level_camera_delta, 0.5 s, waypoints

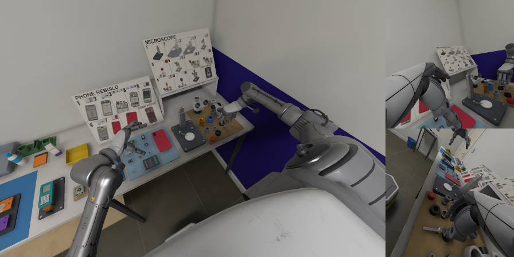R 205 674 616, -10 99 4, -98 -9 -16, 22, tips 15 31 134, 25 69 135, 7 70 135, -11 43 71. L -217 519 371, 48 73 48, 9 50 -86, 104, tips 9 10 133, 25 -112 135, 7 -113 135, -11 -113 131. Base. Head -29 50. Camera 741, 0 77 64, 100 0 0

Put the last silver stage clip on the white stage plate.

R505507503499500499501t500500501i500500500m500500500r500500500 L500500499500500500500 B500500500 E501500
